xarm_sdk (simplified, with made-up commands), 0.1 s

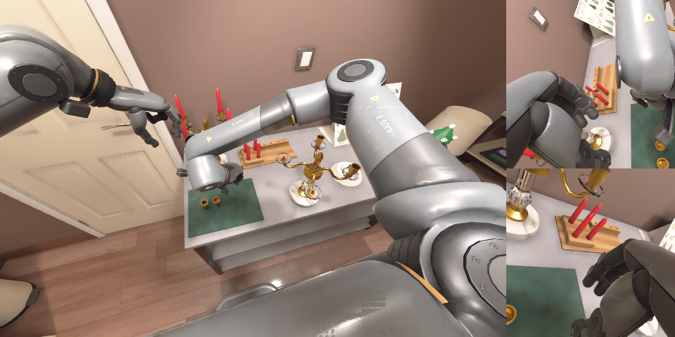R 479 -36 182, 1 -1 -100, 77 -64 1, 41, tips 16 18 124, 26 76 125, 6 75 125, -13 40 67. L 509 102 410, 2 -1 -100, -48 88 -1, 39, tips 17 -19 124, 26 -75 125, 6 -75 125, -13 -40 67. Base. Head -16 50. Camera 124 -21 685, 62 -18 -77, -27 -96 0
right.set_servo_cartesian([479.2, -35.6, 182.0, 179.2, 0.2, 50.4])
right.set_gripper_position(367)
right.move_thumb(16.5, 17.6, 123.9)
right.move_index(26.1, 75.6, 124.8)
right.move_middle(5.6, 75.3, 124.9)
right.move_ring(-13.1, 40.2, 66.7)
left.set_servo_cartesian([508.9, 102.0, 410.1, -179.2, 0.7, -151.2])
left.set_gripper_position(349)
left.move_thumb(17.3, -18.8, 123.7)
left.move_index(26.1, -74.6, 124.8)
left.move_middle(5.6, -74.7, 124.9)
left.move_ring(-13.1, -40.3, 66.6)
base.move(0.0, 0.0, 0.0)
head.move(-15.8, 50.0)

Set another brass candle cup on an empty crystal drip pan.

right.set_servo_cartesian([489.6, -3.0, 144.7, 179.0, -0.5, 58.3])
right.move_thumb(16.5, 17.7, 123.9)
right.move_index(26.2, 75.8, 124.8)
right.move_middle(5.6, 75.4, 124.9)
right.move_ring(-13.1, 40.2, 66.8)
left.set_servo_cartesian([508.7, 102.0, 410.1, -179.1, 0.6, -151.2])
left.set_gripper_position(350)
left.move_thumb(17.3, -18.9, 123.7)
left.move_index(26.2, -74.7, 124.7)
left.move_middle(5.6, -74.8, 124.9)
left.move_ring(-13.2, -40.5, 66.6)
head.move(-15.9, 50.0)
